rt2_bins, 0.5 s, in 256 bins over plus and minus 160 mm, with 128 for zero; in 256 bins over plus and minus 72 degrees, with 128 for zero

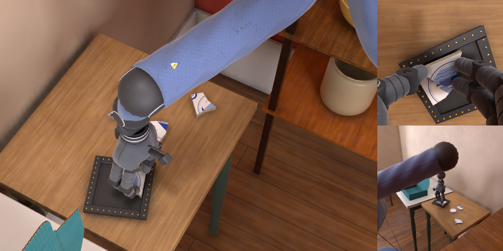R 648 184 60, 0 1 -100, -36 93 1, 34, tips 0 -28 177, 15 29 178, -15 28 179. Base. Camera 48 484 1311, 44 -32 -84, -56 -83 2

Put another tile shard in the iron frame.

0 130 127 121 128 128 128 223 128 128 128 128 128 128 128 128 128 128 128 128
